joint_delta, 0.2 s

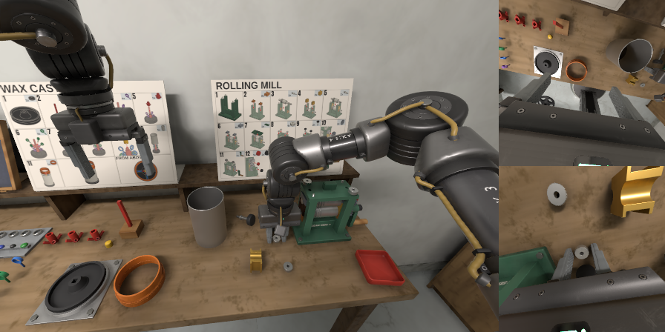R joints 111 16 -116 105 -66 14 -2, 502 -127 15, 0 -1 -100, 0 100 -1, 34. L joints 148 21 -126 97 -76 51 154, 486 227 293, 0 0 -100, 0 -100 0, 110. Torso joints 599. Base. Camera 139 -9 498, 85 -8 -52, -10 -100 0

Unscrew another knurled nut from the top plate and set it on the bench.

R511502505502494511501500 L500501501501500500501500 B500500500
